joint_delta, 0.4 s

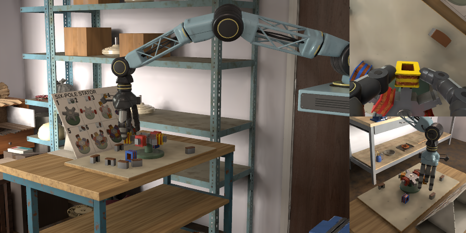R joints -41 70 -25 52 25 63 78, 837 449 959, 0 -2 -100, 51 -86 2, 34, tips 0 -30 175, 30 100 174, 0 27 177, -30 102 173. Torso joints 635. Camera -572 1931 1385, 60 -78 -17, -79 -61 0

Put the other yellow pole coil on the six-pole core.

R486463502582500459483485t500519493i500500500m500470488r500500500
